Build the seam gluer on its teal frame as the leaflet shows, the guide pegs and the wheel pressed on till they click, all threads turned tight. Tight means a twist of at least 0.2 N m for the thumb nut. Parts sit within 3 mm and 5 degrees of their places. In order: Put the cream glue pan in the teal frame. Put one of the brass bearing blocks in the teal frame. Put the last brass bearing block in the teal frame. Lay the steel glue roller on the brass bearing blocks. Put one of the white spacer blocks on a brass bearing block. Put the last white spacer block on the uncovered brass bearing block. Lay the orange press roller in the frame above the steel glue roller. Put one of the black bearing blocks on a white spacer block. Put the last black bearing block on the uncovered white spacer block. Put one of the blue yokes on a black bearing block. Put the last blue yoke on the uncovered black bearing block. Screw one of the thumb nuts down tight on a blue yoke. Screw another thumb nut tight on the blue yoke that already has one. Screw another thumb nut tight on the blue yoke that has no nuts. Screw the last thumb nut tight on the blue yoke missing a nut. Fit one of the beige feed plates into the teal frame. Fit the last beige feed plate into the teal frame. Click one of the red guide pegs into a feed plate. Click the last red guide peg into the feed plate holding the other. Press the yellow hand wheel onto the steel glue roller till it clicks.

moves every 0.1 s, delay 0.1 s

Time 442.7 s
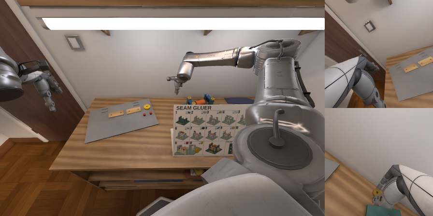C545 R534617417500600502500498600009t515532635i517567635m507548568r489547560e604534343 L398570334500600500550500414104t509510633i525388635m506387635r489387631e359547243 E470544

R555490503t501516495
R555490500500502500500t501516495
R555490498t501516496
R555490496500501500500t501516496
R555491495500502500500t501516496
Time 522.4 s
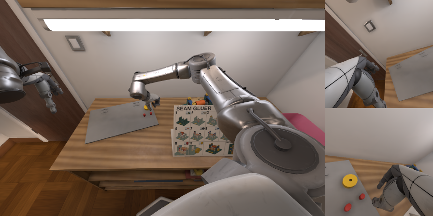C545 R485640392500600499567500574015t515528634i516573636m507547581r489544571e545553361 L398571334500600500551500414104t509510633i525388635m506387635r489387631e360547243 E470544

R501511499
hold
R501499499500500500500
hold
hold
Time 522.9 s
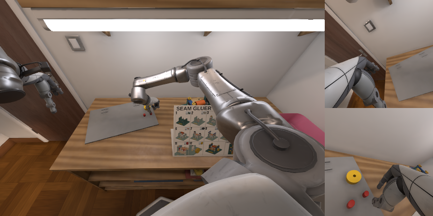C545 R485644392500600500566500575015t515528634i516573636m507547581r489544571e545555361 L398571334500600500551500414104t509510633i525388635m506387635r489387631e360547243 E470544

hold
hold
hold
R501499500
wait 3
R496504503
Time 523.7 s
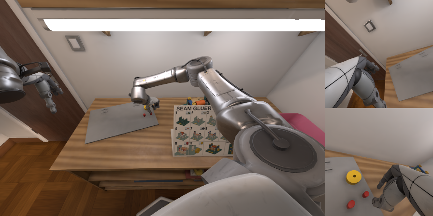C545 R485645393500600500566500575015t515528634i516573636m507547581r489544571e545555361 L398571334500600500551500414104t509510633i525388635m506387635r489387631e360547243 E470544

R491509506
R490516507501499500500
R493519505
R497518502
R499514500
